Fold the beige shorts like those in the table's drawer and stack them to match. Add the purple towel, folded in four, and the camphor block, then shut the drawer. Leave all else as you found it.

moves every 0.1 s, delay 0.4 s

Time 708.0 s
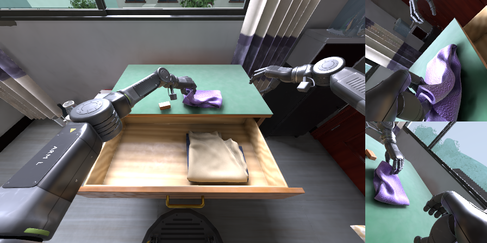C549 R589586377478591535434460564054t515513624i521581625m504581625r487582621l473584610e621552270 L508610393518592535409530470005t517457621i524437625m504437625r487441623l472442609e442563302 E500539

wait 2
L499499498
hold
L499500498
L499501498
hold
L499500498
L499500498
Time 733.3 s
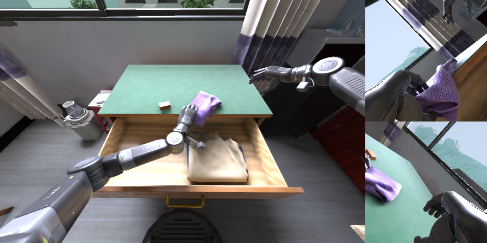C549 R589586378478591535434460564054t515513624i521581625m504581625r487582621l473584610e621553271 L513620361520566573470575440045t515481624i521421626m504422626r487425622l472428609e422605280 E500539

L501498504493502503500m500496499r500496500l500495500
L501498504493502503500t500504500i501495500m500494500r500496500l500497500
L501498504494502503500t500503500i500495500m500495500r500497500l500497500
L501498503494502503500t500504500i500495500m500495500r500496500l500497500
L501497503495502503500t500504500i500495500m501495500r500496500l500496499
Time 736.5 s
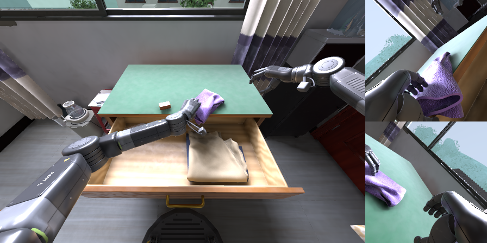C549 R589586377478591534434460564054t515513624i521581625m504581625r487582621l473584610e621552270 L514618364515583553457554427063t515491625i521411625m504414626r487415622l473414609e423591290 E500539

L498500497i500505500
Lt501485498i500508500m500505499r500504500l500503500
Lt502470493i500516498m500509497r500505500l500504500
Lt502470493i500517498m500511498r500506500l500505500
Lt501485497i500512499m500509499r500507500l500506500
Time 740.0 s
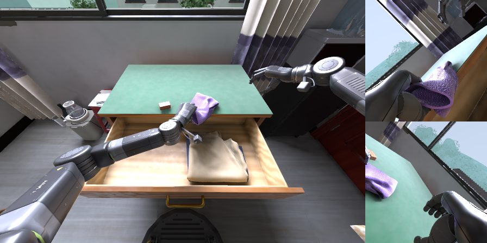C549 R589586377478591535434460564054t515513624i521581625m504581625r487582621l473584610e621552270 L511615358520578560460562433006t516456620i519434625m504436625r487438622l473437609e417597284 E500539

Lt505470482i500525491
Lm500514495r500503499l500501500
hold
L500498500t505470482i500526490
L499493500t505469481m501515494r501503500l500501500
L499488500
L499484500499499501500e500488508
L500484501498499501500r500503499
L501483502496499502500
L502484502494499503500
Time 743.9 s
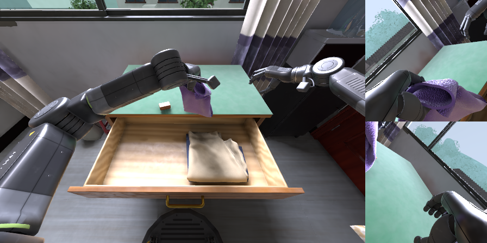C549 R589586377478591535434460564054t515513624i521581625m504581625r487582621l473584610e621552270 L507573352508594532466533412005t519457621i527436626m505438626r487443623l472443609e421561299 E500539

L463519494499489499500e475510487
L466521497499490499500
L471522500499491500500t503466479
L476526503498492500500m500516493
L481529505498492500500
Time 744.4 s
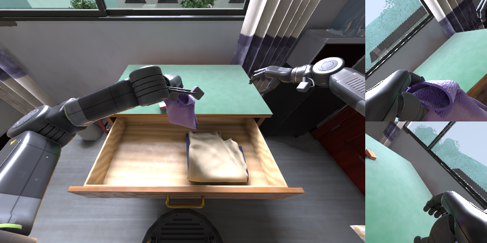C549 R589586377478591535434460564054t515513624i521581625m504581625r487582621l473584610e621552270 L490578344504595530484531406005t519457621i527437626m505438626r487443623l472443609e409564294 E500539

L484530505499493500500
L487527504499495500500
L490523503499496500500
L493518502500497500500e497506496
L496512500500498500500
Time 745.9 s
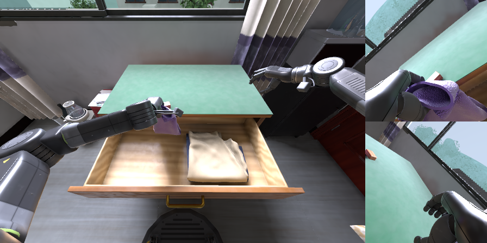C549 R589586377478591535434460564054t515513624i521581625m504581625r487582621l473584610e621552270 L472602346498596528505528404005t518457621i527437626m504438626r487443623l472443609e399576286 E500539

hold
hold
hold
hold
hold
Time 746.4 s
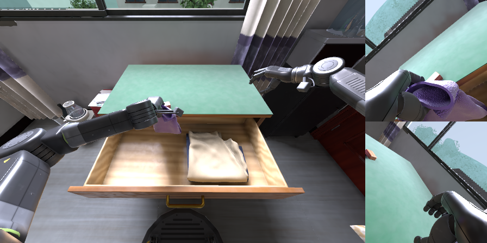C549 R589586377478591534434460564054t515513624i521581625m504581625r487582621l473584610e621552270 L473602346498596528505528404005t518457621i527437626m504438626r487443623l472443609e399576286 E500539

hold
hold
hold
hold
hold
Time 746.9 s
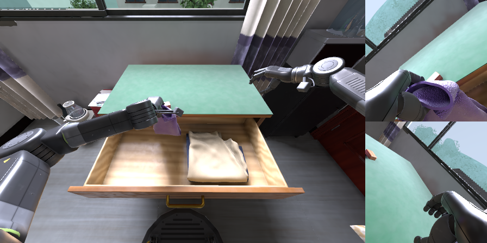C549 R589586377478591535434460564054t515513624i521581625m504581625r487582621l473584610e621552270 L473602346498596528505528404005t518457621i527437626m504438626r487443623l472443609e399576286 E500539

hold
hold
hold
hold
hold
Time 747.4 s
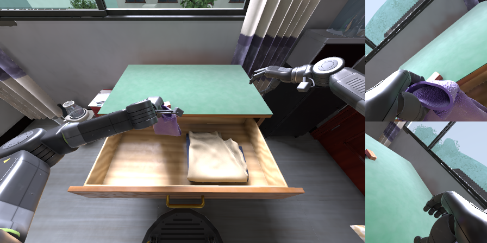C549 R589586377478591535434460564054t515513624i521581625m504581625r487582621l473584610e621552270 L473602346498596528505528404005t518457621i527437626m504438626r487443623l472443609e399576286 E500539

hold
hold
hold
hold
hold
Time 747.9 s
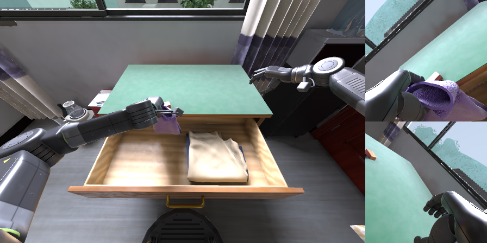C549 R589586377478591535434460564054t515513624i521581625m504581625r487582621l473584610e621552270 L473602346498596528505528404005t518457621i527437626m504438626r487443623l472443609e399576286 E500539

hold
hold
hold
hold
hold
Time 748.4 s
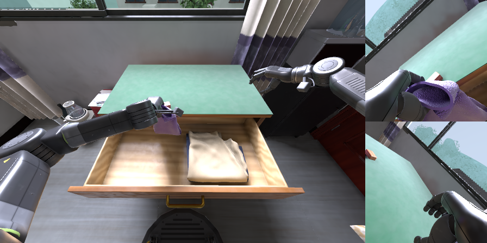C549 R589586377478591535434460564054t515513624i521581625m504581625r487582621l473584610e621552270 L473602346498596528505528404005t518457621i527437626m504438626r487443623l472443609e399576286 E500539

hold
hold
hold
hold
L496504500
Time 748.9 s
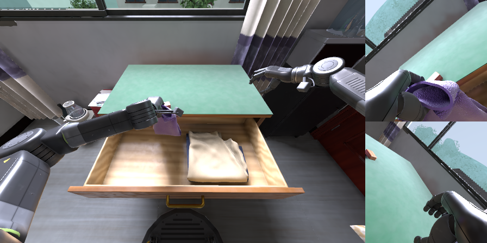C549 R589586377478591535434460564054t515513624i521581625m504581625r487582621l473584610e621552270 L473602346498596528505528404005t517457621i527437626m504438626r487443623l472443609e399576286 E500539

L493510501
L491517503
L491519503500501499500
L491521503
L493521501
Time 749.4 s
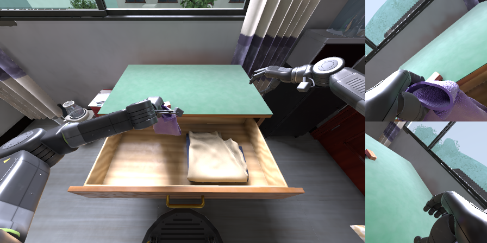C549 R589586377478591535434460564054t515513624i521581625m504581625r487582621l473584610e621552270 L472603346498596528505528404005t517457621i527437626m504438626r487443623l472443609e399576285 E500539

L496520500500501500500
L498520498
L498519494e497506495
L499520489
L499518486
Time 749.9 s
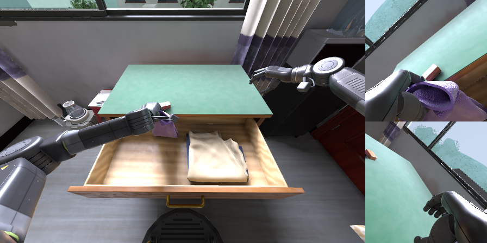C549 R589586377478591535434460564054t515513624i521581625m504581625r487582621l473584610e621552270 L469613348499596527504528404005t517457621i527437626m504438626r487443623l472442609e396581281 E500539

L499518485
L499517484
L500517483
L499516483
L499515483
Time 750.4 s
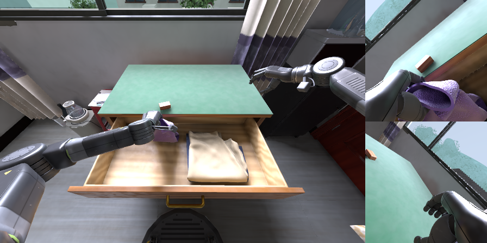C549 R589586377478591534434460564054t515513624i521581625m504581625r487582621l473584610e621552270 L468623345499596527504527404005t518457621i527437626m504438626r487443623l472442609e395585278 E500539

L499515482
L499514482e497506493
L499514482e497505493
L499514482e498506493
L500515481
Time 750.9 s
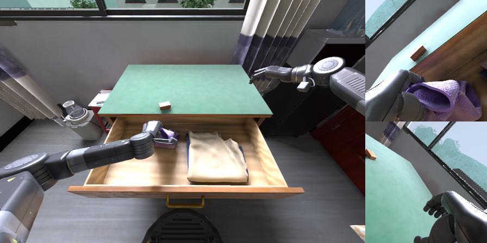C549 R589586377478591535434460564054t515513624i521581625m504581625r487582621l473584610e621552270 L468632337499596528503528404005t518457621i527437626m504438626r487443623l472442609e394590274 E500539

L500514481
L499513481499500500500
L499513481
L499513480
L499512481499500499500
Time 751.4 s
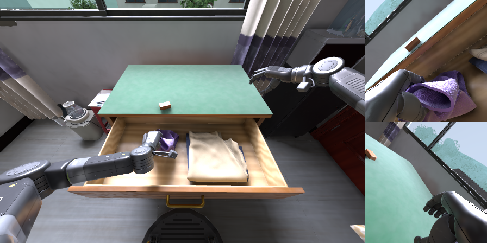C549 R589586377478591534434460564054t515513624i521581625m504581625r487582621l473584610e621553270 L468639328499596528503528404005t518457621i527437626m504438626r487443623l472442609e392593270 E500539

L499511483
L499509485498500500500e499503496
L499506488e500501499
L499504492
L500502495
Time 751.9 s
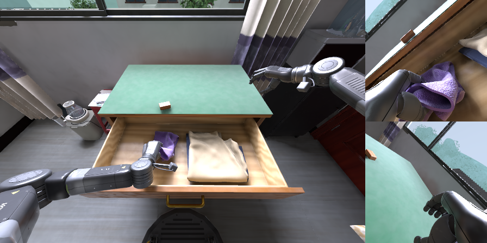C549 R589586377478591535434460564054t515513624i521581625m504581625r487582621l473584610e621553270 L468646319499596526503526404005t518457621i527437626m504438626r487443623l472442609e392598265 E500539

hold
hold
hold
hold
hold
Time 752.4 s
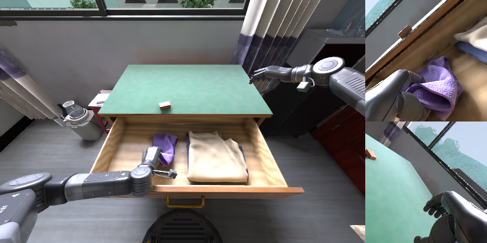C549 R589586377478591534434460564054t515513624i521581625m504581625r487582621l473584610e621553270 L468650314499597525503525403005t517457622i527437626m504438626r487443623l472442609e391599263 E500539

L502500501497500500500
L504501503494500500500
L504501504493500500500
L501501502493500499500t504466479
L500501499495500499500t502475487i493520492m500512495r500500499l500499500
L499500497497500500500t499494498i494510497m500505498r500497499l500495500
L499500496t498512502i496500499m500498499r501492499l501492500
L499499496499500500500t499511502i497502499m501500499r501495499l501494500
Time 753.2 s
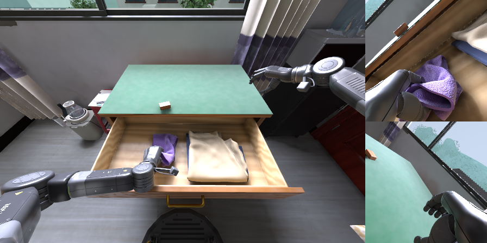C549 R589586377478591535434460564054t515513624i521581625m504581625r487582621l473584610e621552270 L469650314499598519503519402005t517458622i527437626m504438626r487443623l472443609e393599265 E500539

L499499495498500500500t500516502i497497499m501495499r501491499l500492500
L500498496t500509501i498499500m500498500r500497500l500497500
L500498496499500500500t500512501i499493500m500492500r500494500l500493500
L500498496499500500500t500502500i500497500m500497500r500498500l500497500
L499499496498500500500t500503500i501494500m500494500r500494500l500493500
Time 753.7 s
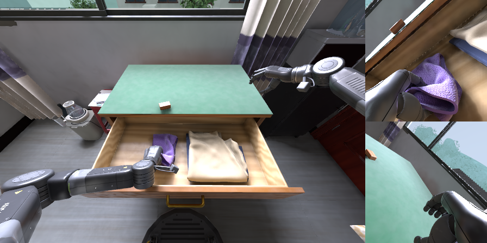C549 R589586377478591534434460564054t515513624i521581625m504581625r487582621l473584610e621553270 L469651313500599514503514401016t515467624i522436625m504436625r488437622l473436609e393598266 E500539

L499498496t500499499i501498500m500498500r500497500l500497500
L499498496499500499500t500503500i501494500m500495500r500494500l500494500
L499498495499500499500t500501500i500498500m500498500r500498500l500498500
L499499496498500500500t500506500i500494500m500494500r500494500l500494500
L500499496t500502500i500498500m500498500r500498500l500498500
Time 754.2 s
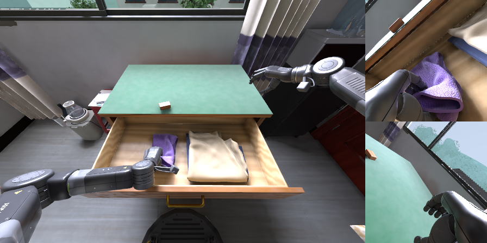C549 R589586377478591535434460564054t515513624i521581625m504581625r487582621l473584610e621552270 L470650311499599511503511401034t515479625i520430625m504430625r488430621l472428609e393598266 E500539

L500498496499500500500t500506500i500494500m500494500r500494500l500494500
L500498495499500500500t500502500i500498500m500498500r500498500l500498500
L499498496498500500500t500507500i500493500m500493500r500493500l500493500
L499498496t500502500i500498500m500499500r500498500l500499500
L499498496499500500500t500507500i500494500m500494500r500494500l500494500
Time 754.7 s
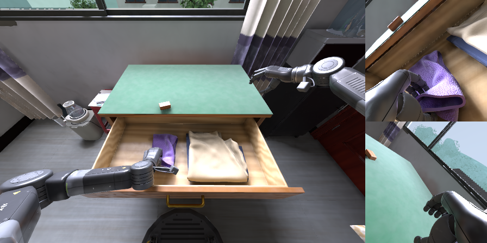C549 R589586377478591535434460564054t515513624i521581625m504581625r487582621l473584610e621552270 L470650309500600508503508400044t515483624i521424625m504423625r488423621l472421610e392598266 E500539

L499498496499500500500t500502500i500499500m500498500r500499500l500499500
L499498496498500500500t500507500i500493500m500493500r500493500l500495499
L500498496t500502500i500498500m500498500r500498500l500499499
L500498496499500500500t500507500i500493500m500493500r500493500l500493498
L500498496499500499500t500502500i500498500m500498500r500498500l500497499e499497503
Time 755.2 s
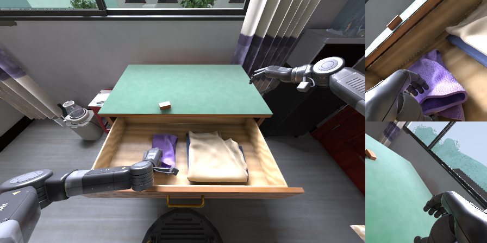C549 R589586377478591535434460564054t515513624i521581625m504581625r487582621l473584610e621552270 L470650307500600506503506400055t515489625i521418625m504418625r488417621l472415610e392598265 E500539

L499497496498500499500t500507500i500493500m500493500r500493500l500494498e499496503
L499497496
L499498497
hold
hold
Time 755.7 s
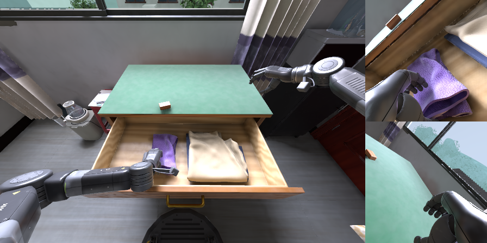C549 R589586377478591535434460564054t515513624i521581625m504581625r487582621l473584610e621552270 L470649306500600504503504400070t515496625i521410625m504410625r488410621l472408608e392598266 E500539

hold
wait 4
L499490498l500499500
L499480497501500501500t500498500i500503500m500503500r500503500l500503501
L499470497503500501500t501496500i500502500m500501500r500506500l501505502
L500464499504499501500t501482501i499509501m500505500r500506500
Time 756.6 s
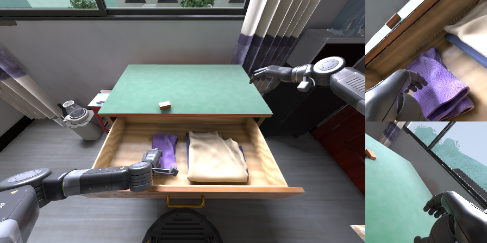C549 R589586377478591535434460564054t515513624i521581625m504581625r487582621l473584610e621552270 L470648305500600502503502400080t515501625i521406625m504406625r488405621l472405607e392597266 E500539

L500461504504498500500t500498500i500502500m500502500r500501500l500499500e503489512
L500460509504497500500t500489500i500507500m500505500r500504500l500503500e505487516
L500462515505497500500t500507499i500498499m500500499r500498500l500499500e506486517
L500465519505497500500t500502499i500500499m500502500r500503500l500501500
L500467522504497500500t500501499i500501500r500501500
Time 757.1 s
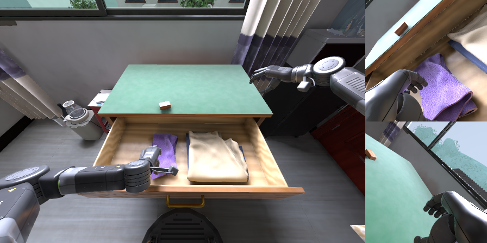C549 R589586377478591535434460564054t515513624i521581625m504581625r487582621l473584610e621552270 L470638304499600505504505400072t515495625i521409626m504408625r488410621l473410609e392595268 E500539

L500470523503496500500t500493499i500505500m500503500
L500473526502496500500t500498500i500502500m500501500
L500474529500496500500t500502500i500499500m500501500l499496499
L500475532499496500500i500498500e510484516
L501477534499496500500m500501500l499496499e511484516
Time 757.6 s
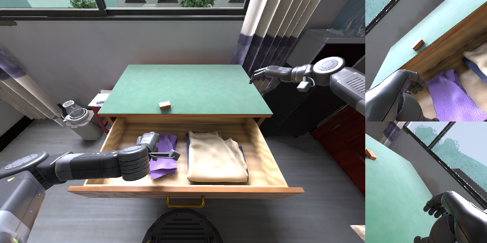C549 R589586377478591534434460564054t515513624i521581625m504581625r487582621l473584610e621552270 L470620312499599513509513401066t515493624i521412625m504412625r488412621l474414610e394589275 E500539

L501480536500496500500e511486515
L500482537500496500500t500499500i500501500m500501500r500501500l500501500
L500487537499496500500t500499500m500501500
L501490538499496499500r500501500
L501495539499496499500
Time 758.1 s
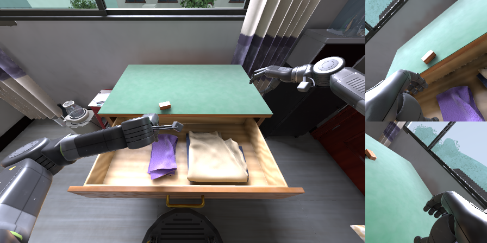C549 R589586377478591535434460564054t515513624i521581625m504581625r487582621l473584610e621552270 L470608328498599513516513402064t515492624i521414625m504413625r488413621l473411609e399582283 E500539

L500498541498496499500
L501499542498496499500e520491512
L502499543498496499500e522490513
L502500541498496499500e524491513
L501502537498495499500e524493512
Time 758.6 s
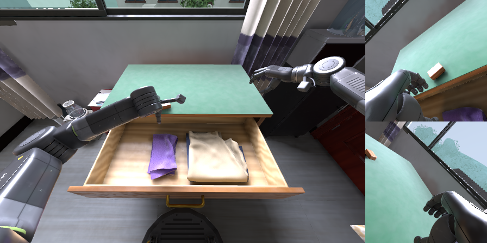C549 R589586377478591535434460564054t515513624i521581625m504581625r487582621l473584610e621552270 L471602347497599510523510403062t515492624i521415625m504414625r488414621l473412609e406578289 E500539

L500503529498496499500
L499505520
L499509512500499500500
L499511507
L499509503
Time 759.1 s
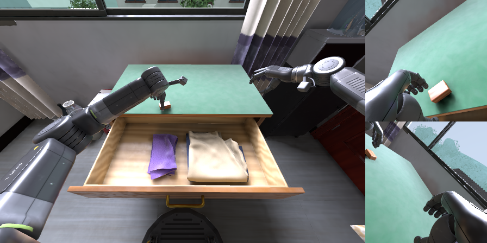C549 R589586377478591534434460564054t515513624i521581625m504581625r487582621l473584610e621552270 L472603368498600505530505405062t515492624i521415625m504414625r488414621l473412609e417573295 E500539

hold
hold
hold
hold
L499502498t500494500i500505500m500505500r500505500l500505500
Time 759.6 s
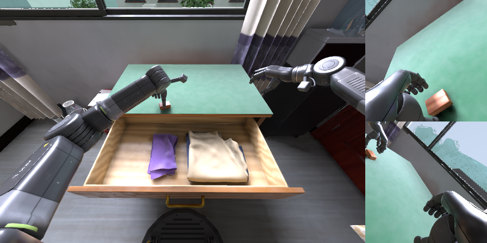C549 R589586377478591535434460564054t515513624i521581625m504581625r487582621l473584610e621552270 L472607374498600503532504405062t515492624i521415625m504414625r488414621l473412609e421574297 E500539

L499506498
L499508499i500505500m500505500r500505500l500504500
L499507499t500496500i500502500m500501500r500503500l500502500
L499506499501500499500t500489499i500506500m500503500
L499507499t500498500i500502500m500501500
L498508499t500503500i500499500
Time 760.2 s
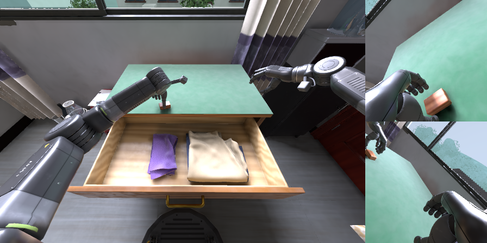C549 R589586377478591535434460564054t515513624i521581625m504581625r487582621l473584610e621552270 L472609374498600503532504405055t515488624i521418625m504418625r488417622l473416609e421574296 E500539

L499507499i500498500
L499504499500499500500
hold
hold
hold
